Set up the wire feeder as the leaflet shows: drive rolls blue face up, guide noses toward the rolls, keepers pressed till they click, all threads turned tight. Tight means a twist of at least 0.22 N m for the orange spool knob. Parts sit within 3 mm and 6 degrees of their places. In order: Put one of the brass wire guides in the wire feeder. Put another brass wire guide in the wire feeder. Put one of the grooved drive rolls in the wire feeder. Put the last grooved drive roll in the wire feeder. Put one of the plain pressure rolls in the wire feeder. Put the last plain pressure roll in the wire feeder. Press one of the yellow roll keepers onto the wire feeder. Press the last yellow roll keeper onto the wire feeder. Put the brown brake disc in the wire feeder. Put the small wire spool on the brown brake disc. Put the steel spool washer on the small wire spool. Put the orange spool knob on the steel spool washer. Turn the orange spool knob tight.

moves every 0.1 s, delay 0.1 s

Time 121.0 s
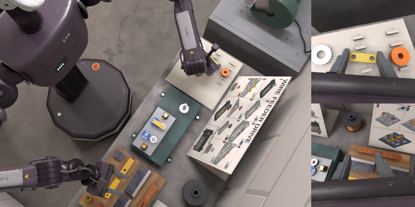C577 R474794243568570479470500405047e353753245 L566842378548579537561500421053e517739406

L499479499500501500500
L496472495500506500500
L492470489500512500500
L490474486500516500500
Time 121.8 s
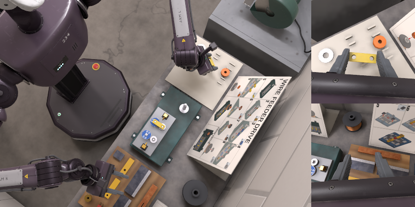C577 R474794243568570479470500405047e353753245 L561825369557579521535500406053e515729416

L487483483500518500500e496491512
L487484482500519500500e497499516
L487484482500519500500e497502518
L487485481499518500500e497501515
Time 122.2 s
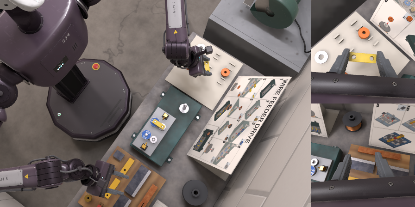C577 R474794243568570479470500405047e353753245 L555817360561579504506500400053e513725422

L485487480499518500500e498504514
L485488480500518500500e499509513
L485489480500518500500e498505511
L484491480500519500500
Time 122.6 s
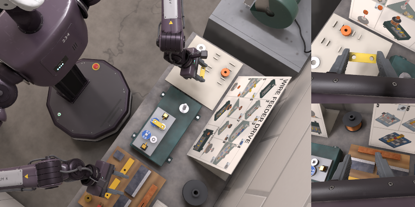C577 R474794243568570479470500405047e353753245 L549811351560579487478500402053e512727429

L484491480500519500500
L483493479499518501500
L482494479499518501500
L482495479500519500500
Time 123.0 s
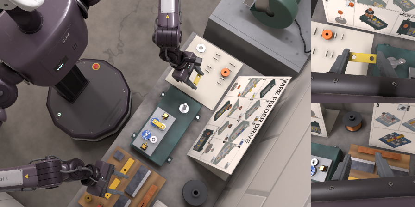C577 R474794243568570479470500405047e353753245 L542808342553579471452500412053e510727433

L482496478500519500500
L481498478499518500500e501499496
L480499478499518500500
L481499479500518500500
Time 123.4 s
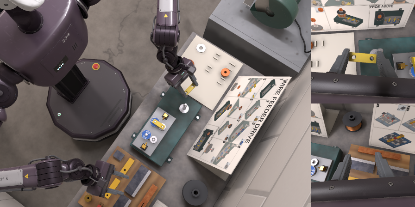C577 R474794243568570479470500405047e353753245 L534806332543579457429500430053e510727433

L481499479500518500500
L480501479500519500500
L480502479499519501500
L481502479499518501500
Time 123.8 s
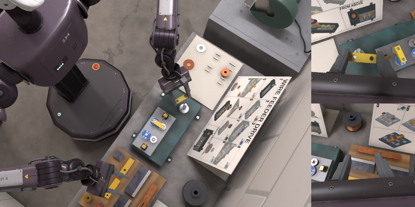C577 R474794243568570479470500405047e353753245 L526807322529580447412501453053e511727430

L481502480500518500500e504499485
L481502480500518500500e503496483
L480504480499519500500
L480505481499519500500
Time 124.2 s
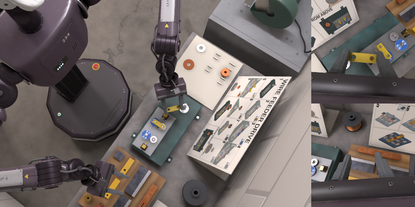C577 R474794243568570478470500405047e353753245 L517808312512580441402500479053e513727424

L481505482500518500500
L481507482500518500500
L481508482500518500500
L481508482500518500500
